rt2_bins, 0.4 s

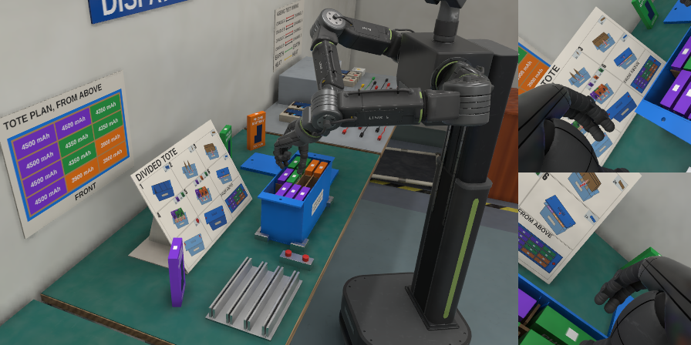R 489 38 204, 1 0 -100, 84 -55 1, 36, tips 13 15 105, 20 64 106, 6 63 105, -8 34 56, -18 33 50. L 563 360 302, 0 0 -100, -65 76 0, 36, tips 12 -15 104, 20 -64 105, 5 -63 105, -8 -34 55, -18 -33 50. Base. Camera 760 1390 839, -10 -88 -47, -99 10 2

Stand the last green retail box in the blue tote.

0 128 127 128 128 128 128 141 128 128 128 128 128 127 128 128 128 128 128 128 128 128 128 128 127 128 128 128 128 140 128 128 128 128 128 128 128 128 128 128 128 128 128 128 128 139 163 119
